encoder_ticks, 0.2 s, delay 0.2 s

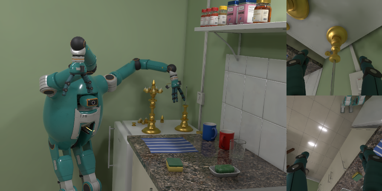R joints 132 5 96 70 74 114 39, 510 -321 367, 0 0 -100, 0 100 0, 126, tips 0 -75 146, 12 74 147, -12 74 147. L joints 79 125 -75 94 -64 63 92, 379 629 217, 38 4 -92, -24 97 -6, 126, tips 0 75 146, 12 -74 147, -12 -74 147. Torso joints 464. Base. Camera 1890 -1204 633, -71 69 -17, 69 72 4
3554,2101,3135,2842,2885,3349,2488,126,0,-75,146,12,74,147,-12,74,147,2946,3472,1195,3113,1319,2762,3096,126,0,75,146,12,-74,147,-12,-74,147,464,0,0,2048

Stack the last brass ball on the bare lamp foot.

3554,2101,3135,2842,2885,3349,2488,126,0,-75,146,12,74,147,-12,74,147,2957,3471,1227,3154,1333,2801,3029,107,0,61,146,12,-60,147,-12,-61,147,464,0,0,2048
